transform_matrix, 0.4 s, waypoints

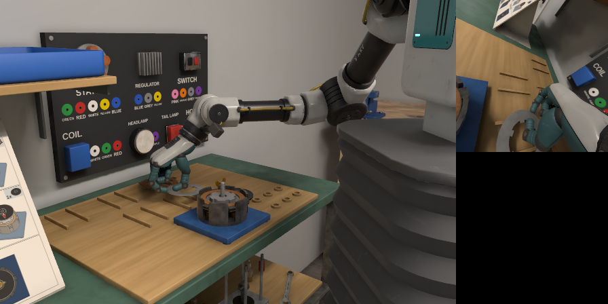R 427 -420 38, 4 1 -100, 97 25 4, 6, tips 17 29 107, 19 56 109, 7 44 70, -10 40 62, -20 37 58. Base. Camera 397 515 405, -12 -95 -27, -99 12 1
matrix: -0.254 0.966 0.035 0.427 0.967 0.254 0.010 -0.420 0.001 0.036 -0.999 0.038; gripper: 0.006; thumb: 0.017 0.029 0.107; index: 0.019 0.056 0.109; middle: 0.007 0.044 0.070; ring: -0.010 0.040 0.062; little: -0.020 0.037 0.058
base: 0.000 0.000 0.000

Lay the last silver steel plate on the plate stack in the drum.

matrix: -0.259 0.965 0.032 0.424 0.966 0.259 0.008 -0.415 -0.001 0.033 -0.999 0.068; gripper: 0.000; thumb: 0.017 0.031 0.105; index: 0.020 0.050 0.106
